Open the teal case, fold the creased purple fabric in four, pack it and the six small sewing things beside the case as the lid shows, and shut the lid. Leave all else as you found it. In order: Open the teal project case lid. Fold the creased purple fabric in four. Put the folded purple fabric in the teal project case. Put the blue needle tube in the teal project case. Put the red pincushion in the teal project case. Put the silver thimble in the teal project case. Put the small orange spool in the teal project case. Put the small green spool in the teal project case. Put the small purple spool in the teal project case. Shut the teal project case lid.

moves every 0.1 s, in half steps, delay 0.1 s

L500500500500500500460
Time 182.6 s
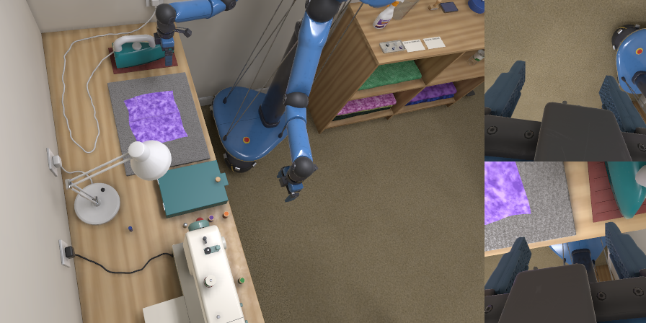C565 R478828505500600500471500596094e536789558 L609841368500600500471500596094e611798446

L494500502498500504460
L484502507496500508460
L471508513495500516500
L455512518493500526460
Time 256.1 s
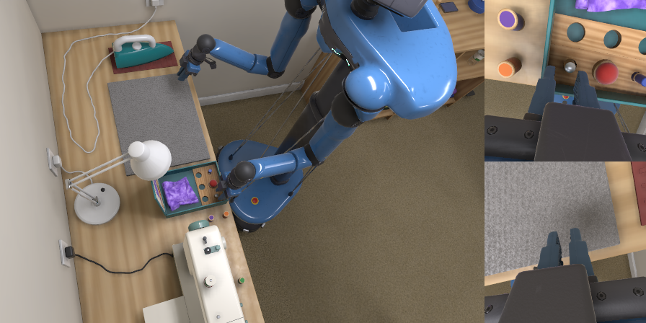C565 R495844490460591491478500597014e595813496 L548855358476597492470500595026e632813397

L537500430503498490500
L529504446502500492500
L518504467502500494500
L509500486500500496500
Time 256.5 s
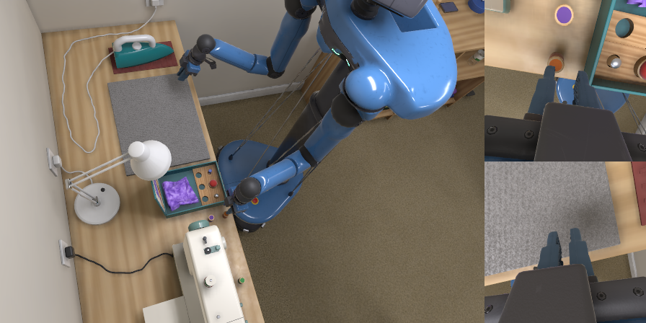C565 R495844489460591491478499597014e595813496 L555855345483598495469500595026e628813395

hold
L500500500
hold
L500502498500500500514
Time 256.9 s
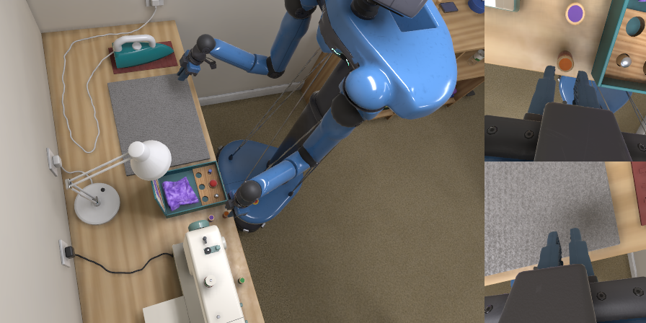C565 R495844490460591491478500597014e595813496 L556855344484599494470500595026e628813395

L496512498
L492526496
L492536496
L492540498
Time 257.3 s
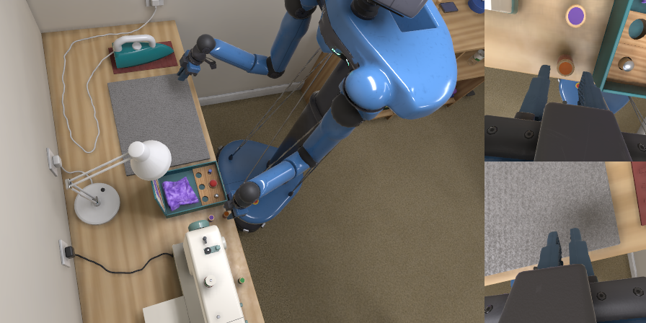C565 R495844490460591491478499597014e595813496 L554859344484599494469500595040e627813394

L494534498500500502500
L496522498
L500512500
hold
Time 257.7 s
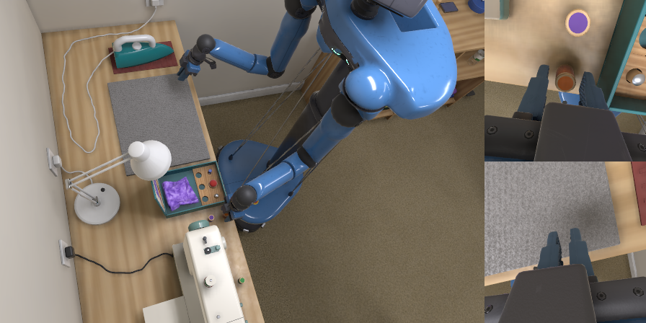C565 R495844490460591491478499597014e595813496 L553866343483598495469500595040e627813394

hold
L500498500
hold
hold
L500500500500500500460
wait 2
L500498500
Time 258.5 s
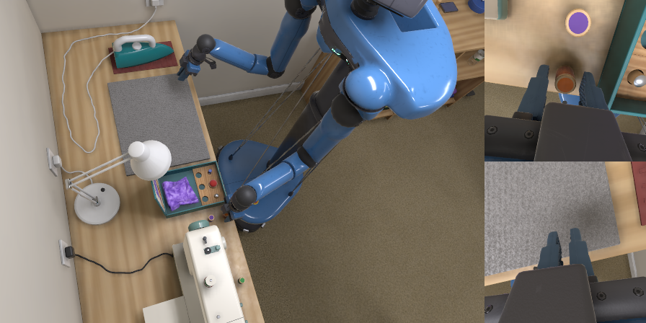C565 R495844490460591491478499597014e595813496 L553866343483598495469500595040e627813394

hold
hold
hold
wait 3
L500482500
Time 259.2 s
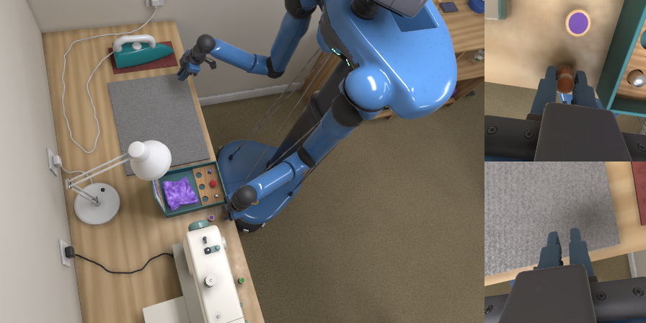C565 R495844490460591491478499597014e595813496 L553866343483598495469500595022e627813394

L500462500
L498440502
L491428512
L472448541
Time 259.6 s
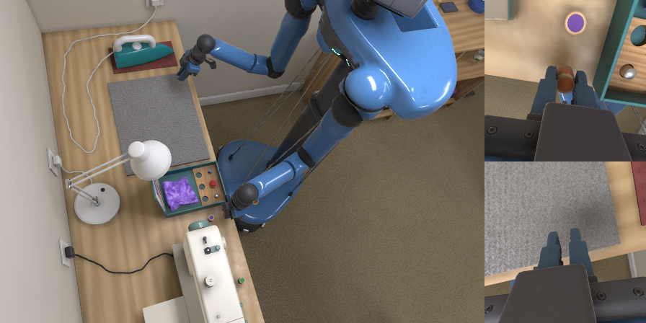C565 R495844490460591491478499597014e595813496 L553856344483598494469500595022e626813393

L451476568
L438492583
L436496587502500500500
L436500589
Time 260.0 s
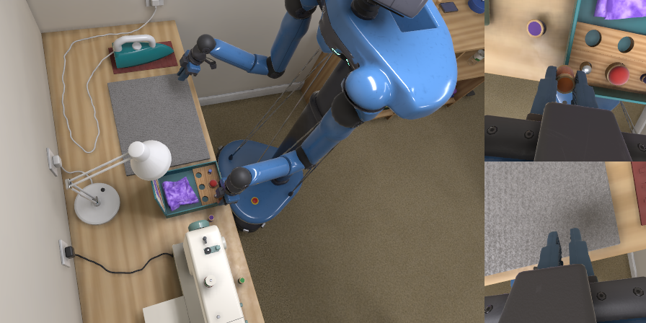C565 R495844490460591492478499597014e595813496 L542850359484598494469501595022e622813392

L436502589
L438502585
L442504579
L457518560
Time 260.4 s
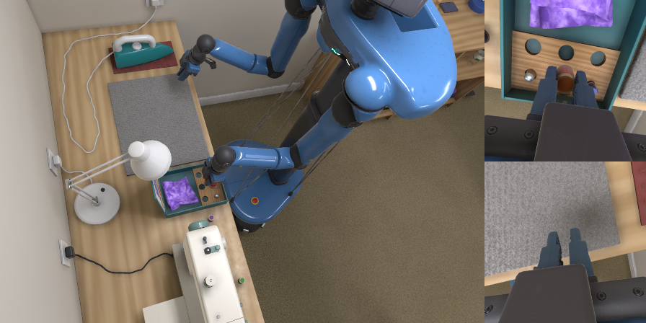C565 R495844490460591492478499597014e595813496 L528851378484599494469501595022e613812392

L474536537
L489540515
L498536504
L502520500
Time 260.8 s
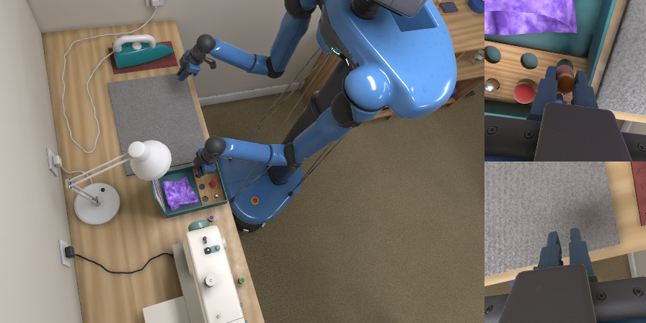C565 R495844490460591491478499597014e595813497 L523858385484599495469500595022e612812393

L502506500
hold
L500500500
hold
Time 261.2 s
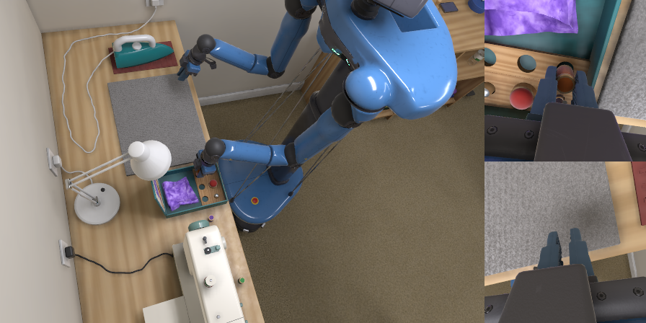C565 R495844490460591491478499597014e595813496 L523859385484599495469500595022e612812393

L500504500
L500508500
L500508502
L500508502
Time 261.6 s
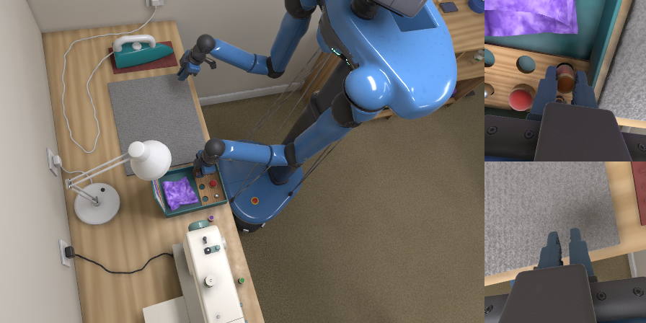C565 R495844490460591491478499597014e595813496 L523861385484599495469500595022e612812393

L500508500
L500508500
L502510500
L502510500
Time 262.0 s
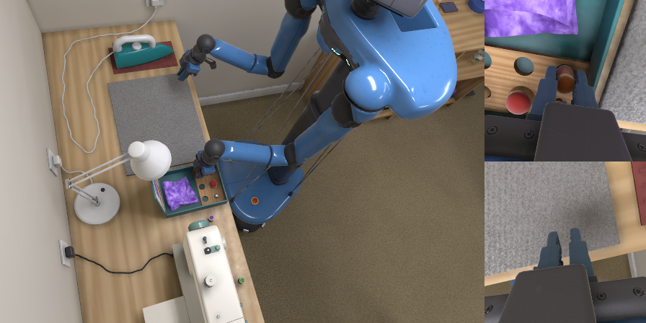C565 R495844490460591491478499597014e595813496 L523863385484599495469500595022e612812393

L500508500
L500508500
hold
hold
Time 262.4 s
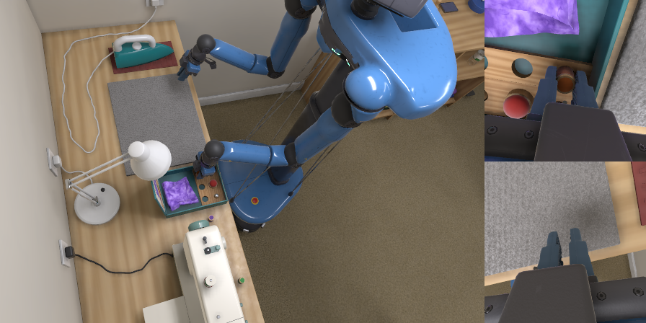C565 R495844490460591491478499597014e595813496 L523865385484599495469500595022e613812393

hold
L500500500500500500510
L500500500500500500509
hold
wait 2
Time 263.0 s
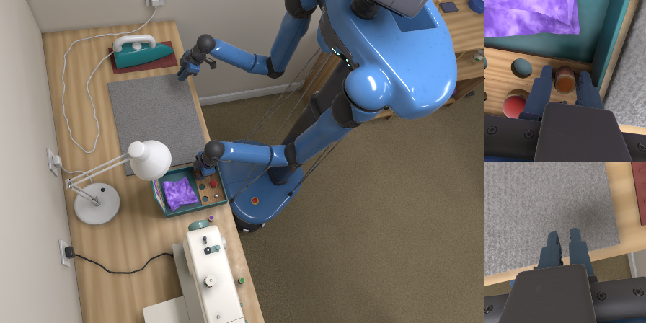C565 R495844490460591491478499597014e595813496 L523865385484599495469500595031e613812393

hold
L500492500
L500480500
L504466498
L510452494
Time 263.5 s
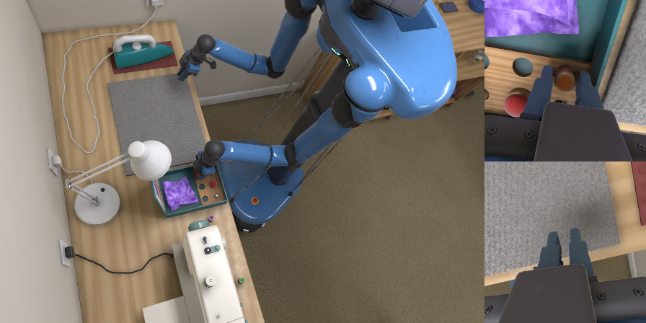C565 R495844490460591491478499597014e595813496 L523862385484598495469500595031e612812393

L525454473
L541474444
L554494423
L560500417
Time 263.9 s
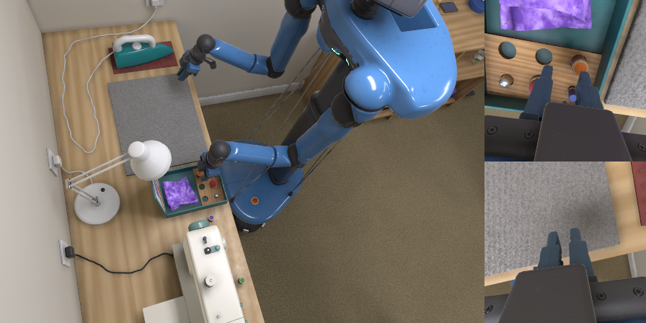C565 R495844490460591491478500597014e595813496 L530854376483598495469500595031e618813392

L560500415
L558502413
L556502413
L556502415
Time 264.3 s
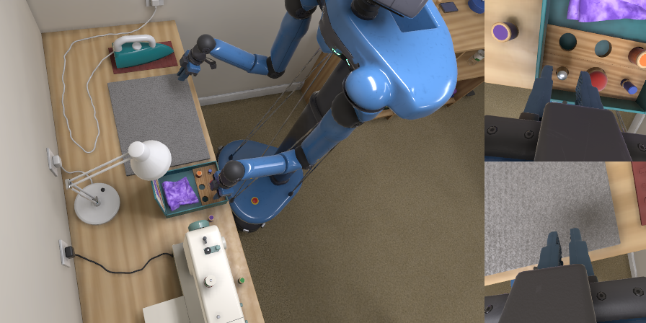C565 R495844490460591491478500597014e595813496 L543854357483598496469499595031e624813393

L556502413
L552500409
L547500408
L541502406
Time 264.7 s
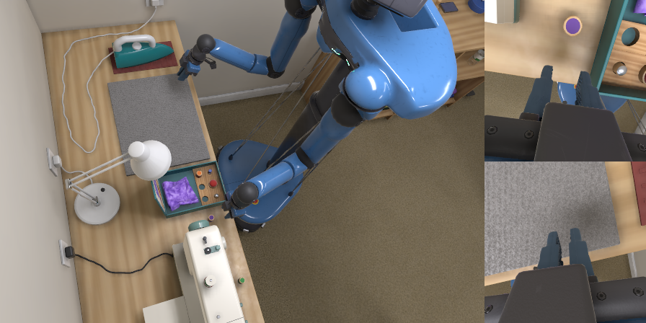C565 R495844490460591491478500597014e595813497 L555855338483598496469499595031e624813391

L537502402
L533500400
L529500400
L527500399
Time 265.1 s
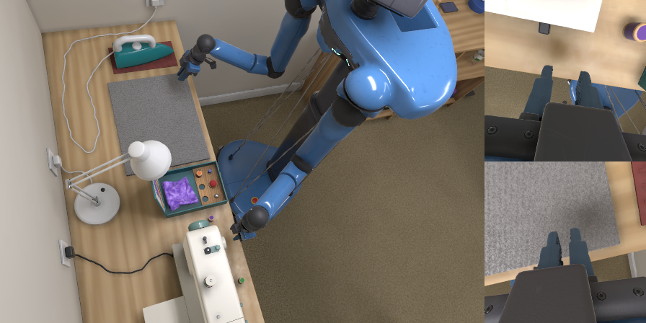C565 R495844490460591491478500597014e595813496 L563855317483598496470499595031e618812381

L527500397
L527500399
L525500403
L524500409
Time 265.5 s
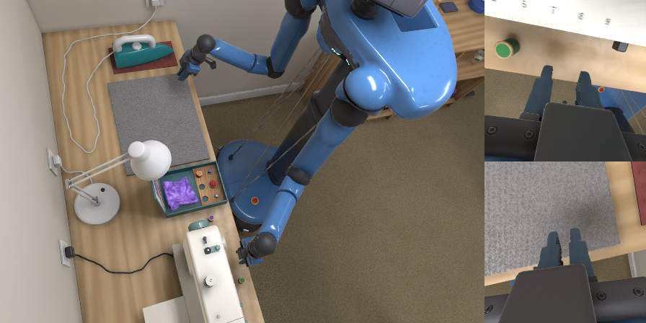C565 R495844490460591491478500597014e595813496 L569855295483598495469499595031e614808366

L518500427
L514498449
L507498472
L503498488
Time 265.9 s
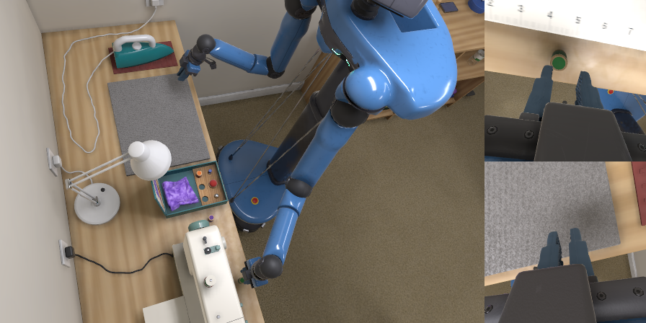C565 R495844489460591491478499597014e595813496 L573855280483598495469499595031e612804357

hold
hold
hold
L494512500500500500509
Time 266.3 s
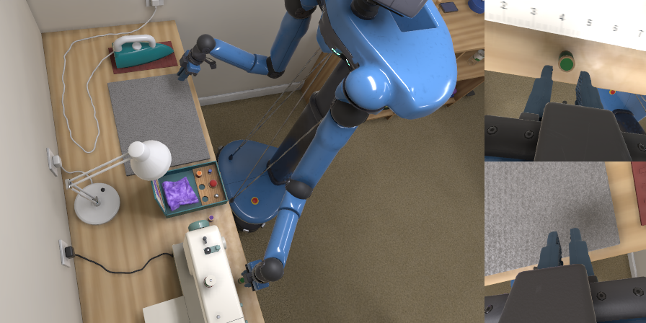C565 R495844490460591491478499597014e595813496 L573855280484599495469500595031e612804357

L490526500
L490536500
L492538498
L494532498
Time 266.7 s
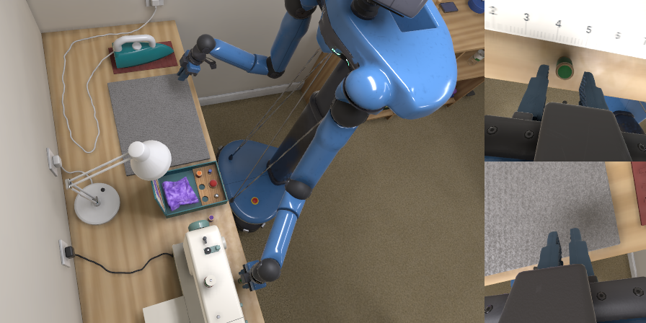C565 R495844490460591491478499597014e595813496 L571862280484599495469500595040e611804356

L496522498
L498510498
hold
hold
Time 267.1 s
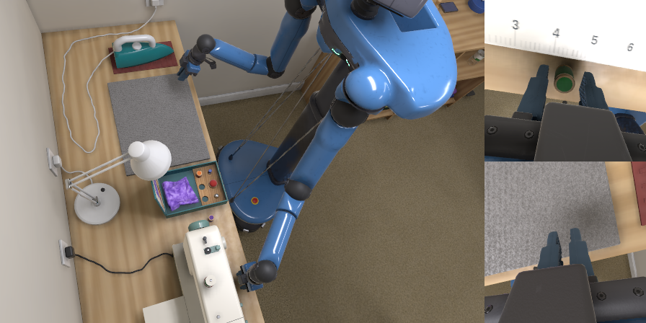C565 R495844490460591491478499597014e595813496 L571866279484599495469500595040e611803356

L500500502500500500460
hold
hold
hold
hold
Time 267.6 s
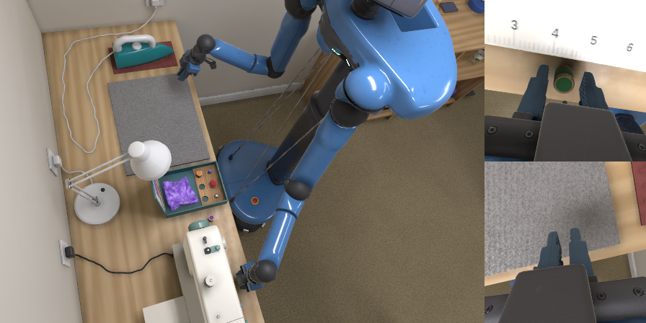C565 R495844490460591491478499597014e595813496 L570866279484599495469500595038e611803356

hold
hold
hold
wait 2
L500482500
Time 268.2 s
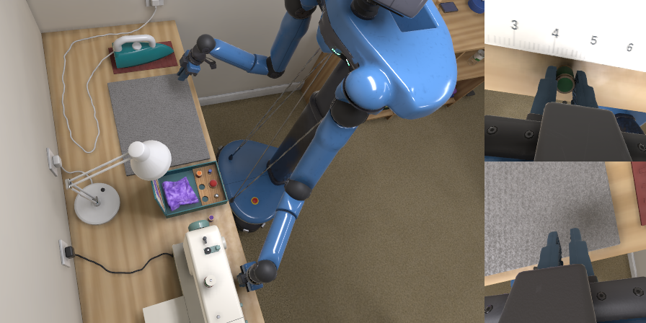C565 R495844490460591491478499597014e595813496 L571866279484599495469500595022e611803356

L500464500
L500444502
L498432510
L490444541
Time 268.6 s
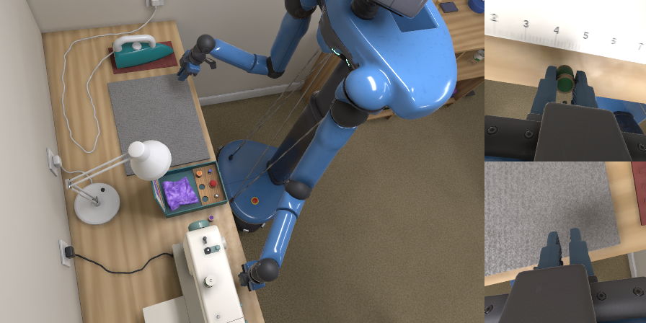C565 R495844490460591491478499597014e595813496 L570854280483598495469500595022e611804357

L482470573
L479490593
L475496601
L475500603
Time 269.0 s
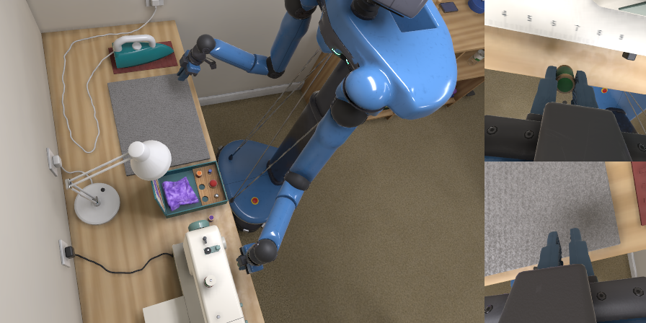C565 R495844490460591492478499597014e595813496 L566850299484598494469500595022e613809370

L475502601
L473502599
L469502598
L463502598
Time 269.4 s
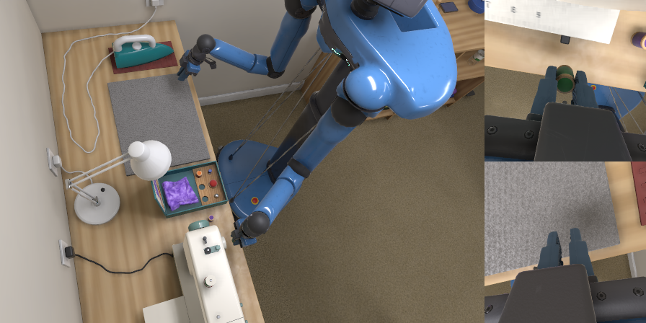C565 R495844490460591492478499597014e595813497 L559850321484599494469500595022e618812384

L459500596
L453500592
L448502589
L442502587
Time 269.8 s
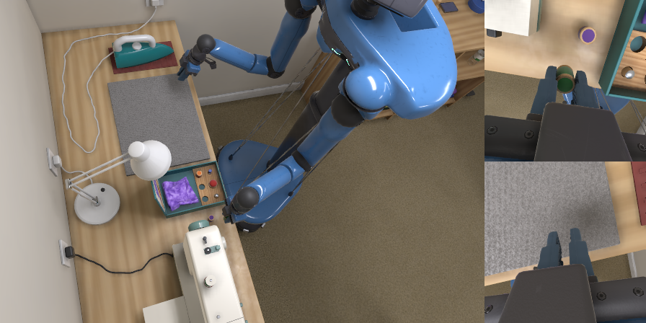C565 R495844490460591492478499597014e595813496 L549850341484599494469500595022e621813390

L440500585
L438500585
L438500583
L440502581
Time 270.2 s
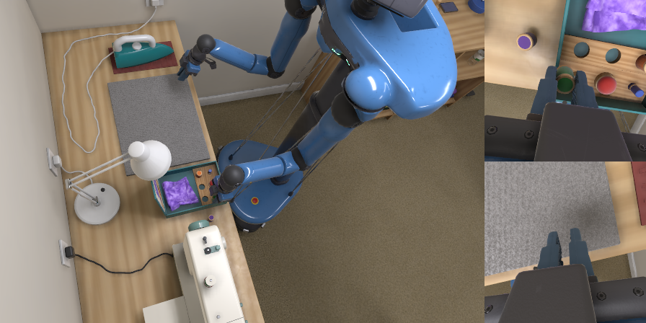C565 R495844490460591492478499597014e595813496 L536850360484599494469501595022e618813391

L448506575
L463520552
L477536529
L489540513
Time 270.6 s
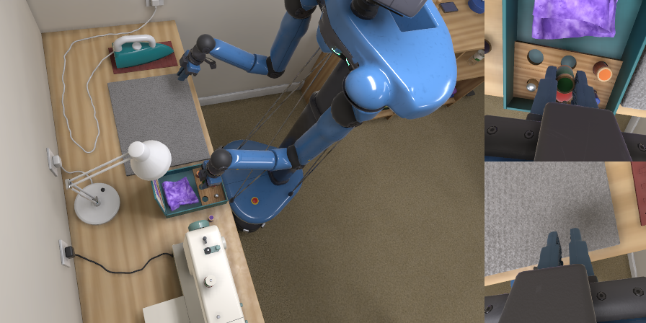C565 R495844490460591491478499597014e595813496 L528855372484599495469500595022e614812391

L498532502
L500518500
L500506500
hold
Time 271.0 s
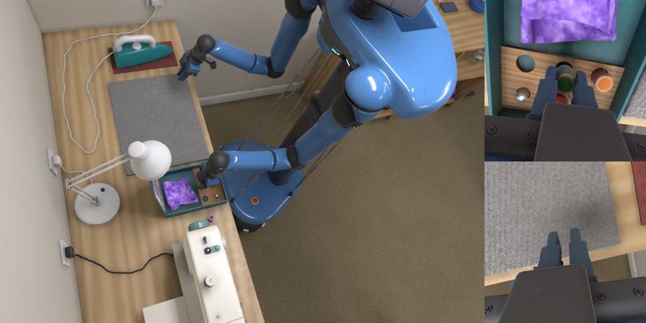C565 R495844490460591491478499597014e595813496 L527859372484599495469500595022e614812391

hold
L500502498
L502506498
L502508498
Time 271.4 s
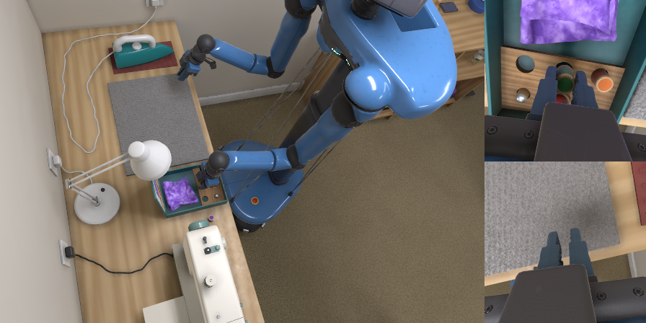C565 R495844490460591491478499597014e595813496 L527860372484599495469500595022e614812391

L500508498
L500510500
L500510500
L500510500
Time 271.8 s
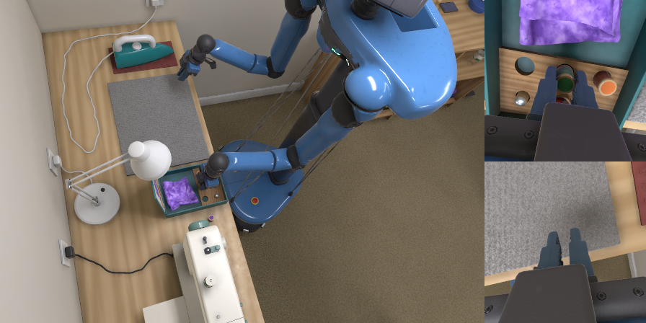C565 R495844490460591491478499597014e595813496 L527862372484599495469500595022e615812391

L500510500
L500510500
L500508500
L500506500
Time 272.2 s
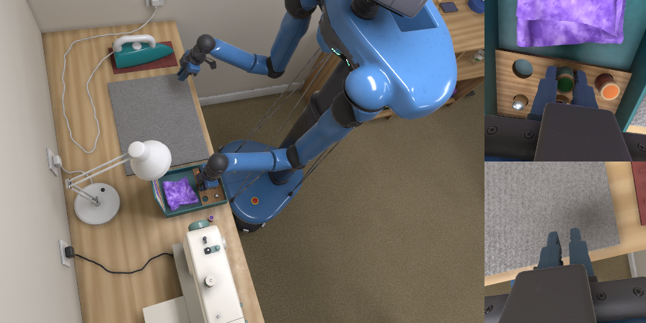C565 R495844490460591491478499597014e595813496 L527864372484599495469500595022e615812391

hold
hold
L502502500500500500510
L502502500500500500508
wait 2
